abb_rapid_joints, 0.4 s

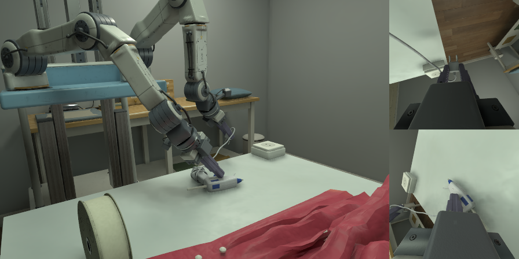R joints -30 75 68 -109 -37 130, 738 235 927, 0 65 -76, 35 -71 -61, 0. L joints 14 53 127 -88 43 -18, 541 421 972, -19 65 -74, -98 -5 22, 25. Torso joints 875. Camera 1362 -214 1242, -83 50 -23, 52 85 -4
T_ROB_R: MoveAbsJ [-29.8,75.1,68.4,-109.1,-36.5,129.7], vmax, fine, tool0;
T_ROB_R: g_MoveTo 0.0;
T_ROB_L: MoveAbsJ [14.2,53.4,127.0,-88.0,42.6,-18.1], vmax, fine, tool0;
T_ROB_L: g_MoveTo 24.7;
Set_torso [874.7];

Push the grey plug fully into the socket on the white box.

T_ROB_R: MoveAbsJ [-29.9,75.8,67.9,-109.5,-36.1,130.0], vmax, fine, tool0;
T_ROB_L: MoveAbsJ [21.8,56.4,120.3,-102.9,50.5,-12.3], vmax, fine, tool0;
T_ROB_L: g_MoveTo 0.3;
